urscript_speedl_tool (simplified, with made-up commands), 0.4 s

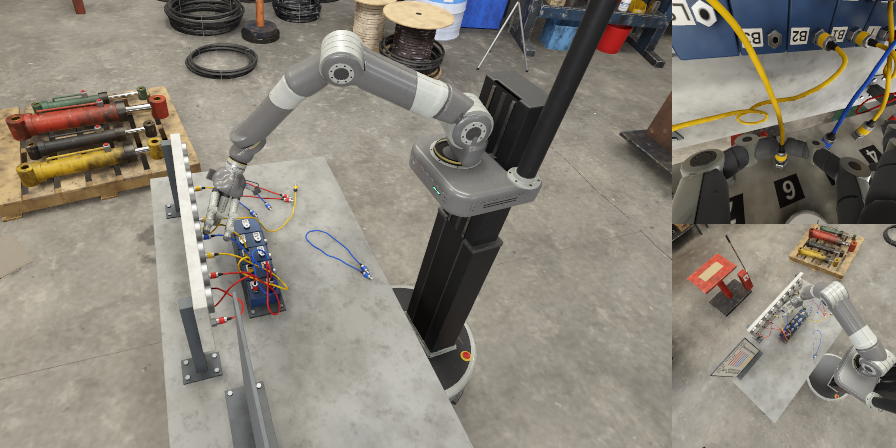R -304 990 1016, -38 81 -44, 30 -34 -89, 5, tips 0 -18 158, 30 123 158, 0 11 161, -30 123 159. Base. Camera 1989, 5 69 72, 100 -8 0

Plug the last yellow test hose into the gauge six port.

speedl(in_tool([-0.003, 0.000, 0.001, 0.00, 0.00, 0.00]), a=5)
rq_move(255)
set_thumb([0.000, 0.051, -0.032])
set_index([0.000, -0.022, 0.018])
set_middle([0.000, -0.068, -0.053])
set_ring([0.000, -0.025, 0.020])
set_base([0.000, 0.000, 0.000])
